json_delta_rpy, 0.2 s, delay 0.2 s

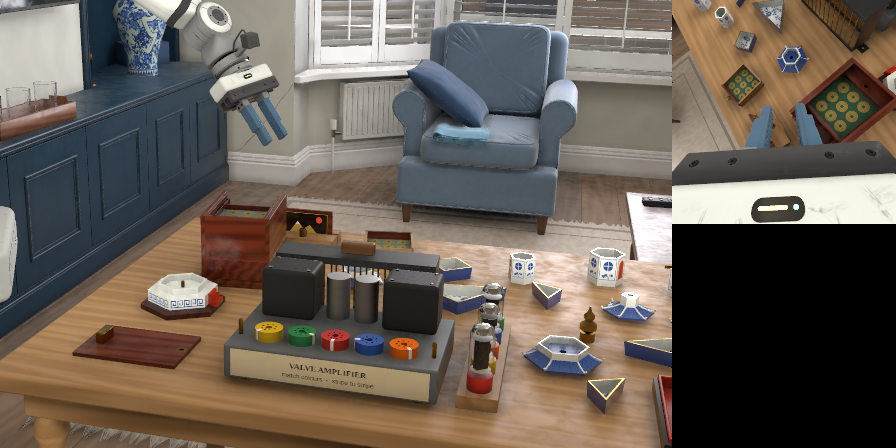R 623 -114 224, 43 -46 -78, -84 -52 -15, 27. Base. Camera 286 -1696 568, 26 92 -30, 96 -27 2

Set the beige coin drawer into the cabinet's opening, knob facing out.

{"arm": {"position": {"x": 26.8, "y": 6.3, "z": -22.7}, "rotation": {"roll": -0.7, "pitch": 2.2, "yaw": 7.5}}}
